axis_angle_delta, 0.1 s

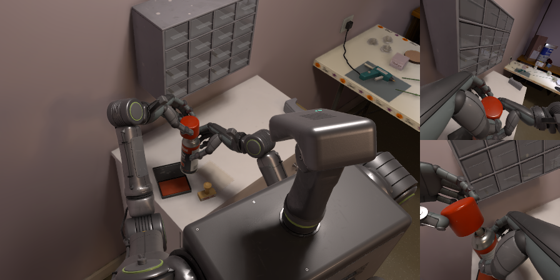R 622 -116 188, 26 77 -59, 95 -32 0, 55, tips 18 20 148, 25 92 149, 5 93 150, -15 87 145, -33 88 130. L 621 -103 312, -36 -61 -71, -87 50 0, 54, tips 19 -20 148, 25 -92 150, 5 -93 149, -15 -86 144, -33 -89 130. Camera -179 347 1209, 57 -38 -73, -51 -86 5

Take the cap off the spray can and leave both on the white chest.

right position: 2.1 -4.5 -1.0; rotation: 0.01 0.01 -1.00 4.0; gripper: 4.0; thumb: 0.2 2.3 -0.4; index: 0.0 -1.4 -0.2; middle: 0.0 -0.9 -0.2; ring: 0.0 -0.3 0.0; little: 0.0 0.1 0.0
left position: 0.8 0.2 -0.9; rotation: -0.56 -0.35 0.75 0.7; gripper: 4.0; thumb: 0.0 -2.1 -0.4; index: -0.1 1.3 -0.2; middle: 0.0 1.0 -0.2; ring: 0.0 0.1 0.0; little: 0.0 0.0 0.0
